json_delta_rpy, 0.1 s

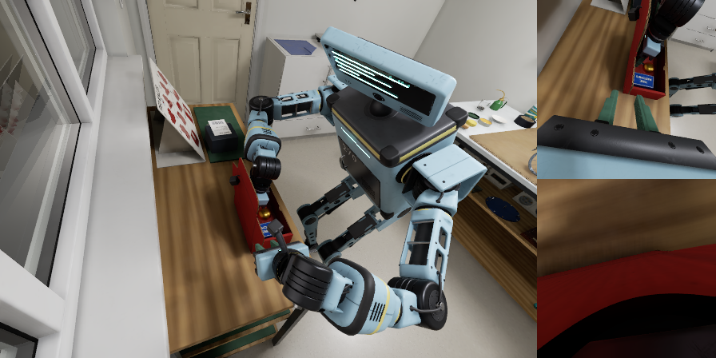R 539 -1 17, 20 -2 -98, -3 -100 1, 52. L 583 234 182, -3 -71 -70, -100 4 0, 30. Base. Camera 775 488 734, -37 -61 -71, -92 37 16

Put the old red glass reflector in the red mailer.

{"right": {"position": {"x": -1.4, "y": 0.0, "z": 8.8}}, "left": {"position": {"x": -1.6, "y": -8.2, "z": 1.1}, "rotation": {"roll": 0.8, "pitch": -0.6, "yaw": 0.2}}}
